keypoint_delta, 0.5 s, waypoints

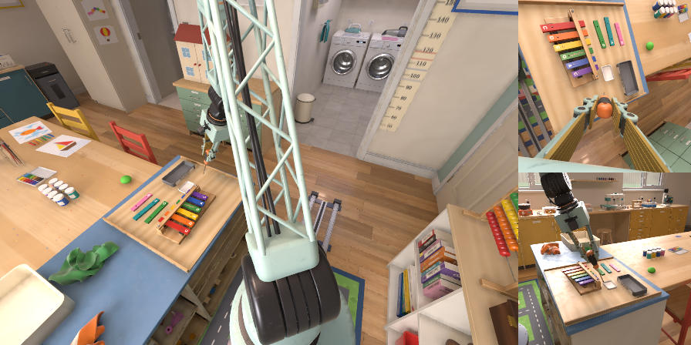R -247 633 785, -35 92 18, -55 -36 76, 31. Camera 1648, 0 69 72, 100 0 0

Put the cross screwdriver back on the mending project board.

R573542498423455546477476506
